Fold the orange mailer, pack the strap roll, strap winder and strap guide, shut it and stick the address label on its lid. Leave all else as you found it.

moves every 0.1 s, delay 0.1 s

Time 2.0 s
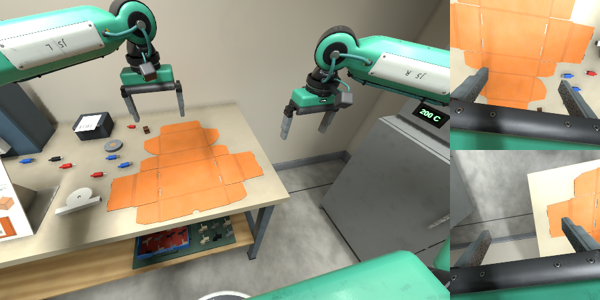C544 R555582350500600499402500478110e635540306 L455571357500600500402500479110e383528299

hold
R488504506500500500494 L490509500500500499492
R476510515500499501483 L480519503500499499479
R465515522500499501500 L470528505501499498500
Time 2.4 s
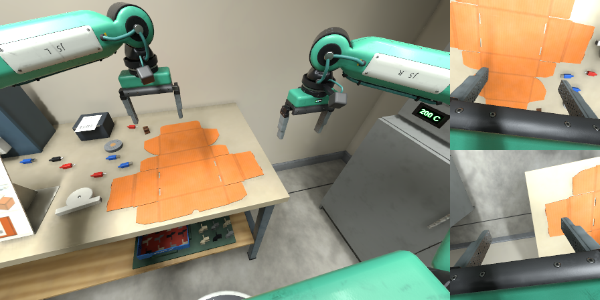C544 R550584353499600499403499478093e631540311 L451575359501600500402501478090e380531298

R459517527500499502490 L465533506501499498486
R457518528e464497532 L463535506501499497500
R458519528500499502489e461498531 L464535506501499497488
R457519528500499502500 L464536505501499498500
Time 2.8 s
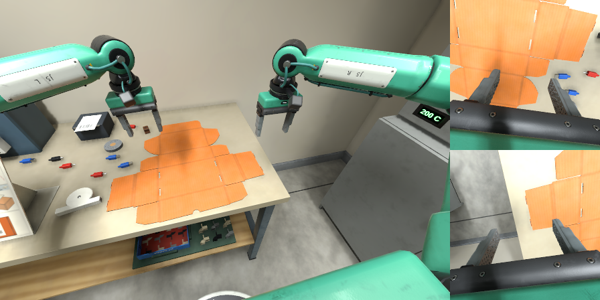C544 R534592364497600498403497477074e621539321 L438588361505600501403505477066e372538294

R457519528501499502490 L465537505501499498489
R457519528501499502500 L468539506501499498500
R458520528501499503490 L472539505500499498497e491519494
R460524527 L482538503500499499500
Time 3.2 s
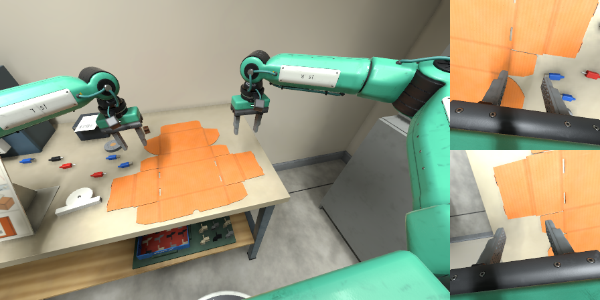C544 R516601377495600498403494475053e603541334 L423606365508600502403508475050e364549288

R463527525500500502500 L492534501
R473530517 L498527500
R484531509501499501500e480515508 L501518500
R493526503e490512504 L502508499
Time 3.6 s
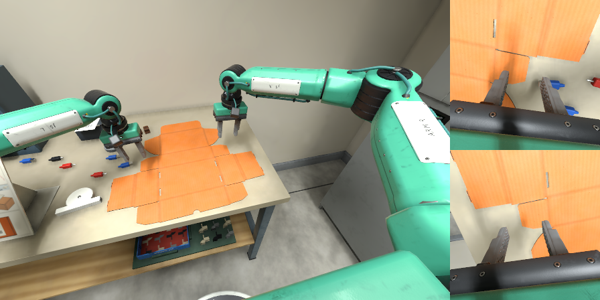C544 R502614387492600497404492475052e587547341 L420620366509600502404509475050e363555287

R498519500501500501497e494510503
R500510499501501500497
R500503499500500500500
R500499499
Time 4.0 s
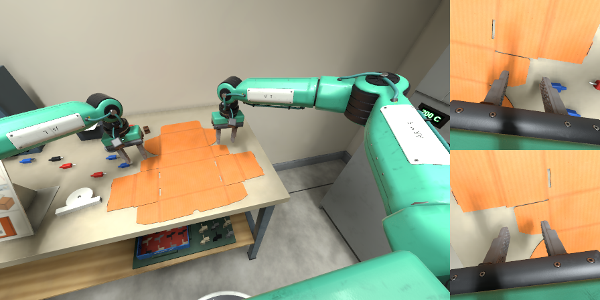C544 R500621387492600498404492475049e585551343 L420621366508600502404509475050e362557287

hold
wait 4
R501498498 L501498499
hold
hold
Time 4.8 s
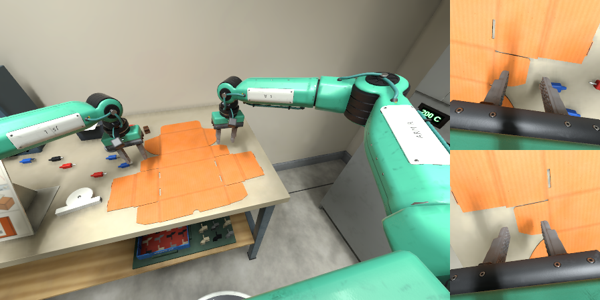C544 R500621387492600497404491474049e585551343 L420621366508600502404509475050e363556287

hold
R499512501 L504509504
R497523502 L508519508500499500500
R496525502 L507522506
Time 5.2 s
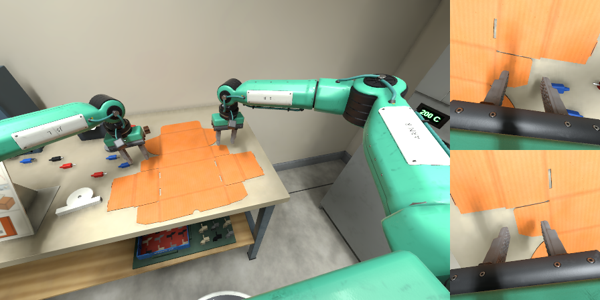C544 R500625388492600498404492474049e584552343 L421624367508600502404509474050e363557289

R497521499 L504520502
R499514498 L501515499
R500510498 L501510498
R501505499 L501505499
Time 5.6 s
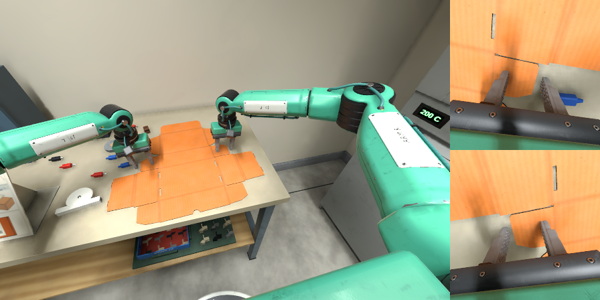C544 R499633388492600497404491474049e582557344 L422632368508600502404509474050e366562291

hold
hold
R497501499 L504502500
R494500498 L507500501
